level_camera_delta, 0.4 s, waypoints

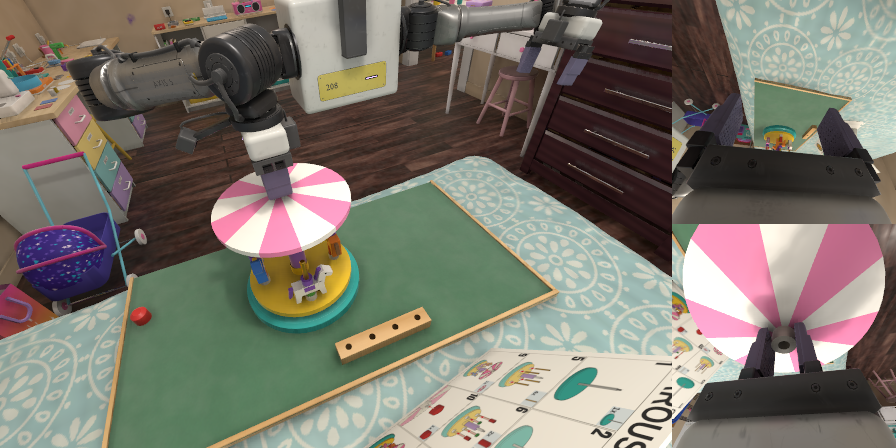R -120 269 392, 1 100 0, -36 0 93, 27. L 440 252 712, -22 97 -9, 40 0 -92, 94. Base. Camera 542, -6 68 73, 100 9 0

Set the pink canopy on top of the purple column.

R500508500500500500487 L500500500 B500500500
